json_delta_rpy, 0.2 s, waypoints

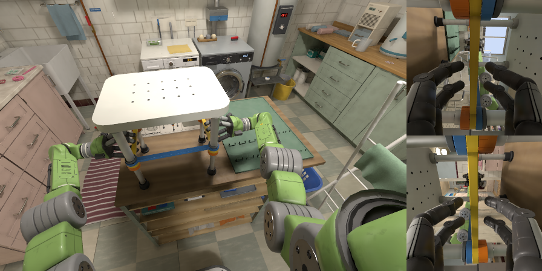R 602 -159 173, 0 100 -1, 0 -1 -100, 32, tips 18 -24 147, 18 24 147, -18 24 146, -18 -24 147. L 606 147 173, 0 -100 0, 0 0 100, 32, tips 18 24 146, 18 -24 146, -18 -24 146, -18 24 147. Base. Head -13 46. Camera 113 -19 671, 68 -16 -72, -23 -97 0

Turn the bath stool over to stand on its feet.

{"right": {"position": {"x": 0.3, "y": -10.2, "z": 0.0}, "thumb": {"thumb_x": 0.0, "thumb_y": 0.3, "thumb_z": -0.1}, "index": {"index_x": 0.0, "index_y": 0.6, "index_z": 0.2}, "middle": {"middle_x": 0.0, "middle_y": 0.2, "middle_z": -0.1}, "ring": {"ring_x": 0.0, "ring_y": 0.3, "ring_z": 0.1}}, "left": {"position": {"x": -0.2, "y": 9.8, "z": 0.1}, "thumb": {"thumb_x": 0.0, "thumb_y": 0.1, "thumb_z": 0.0}, "index": {"index_x": 0.0, "index_y": -0.4, "index_z": 0.1}, "middle": {"middle_x": 0.0, "middle_y": 0.0, "middle_z": 0.2}, "ring": {"ring_x": 0.0, "ring_y": -0.4, "ring_z": 0.1}}}
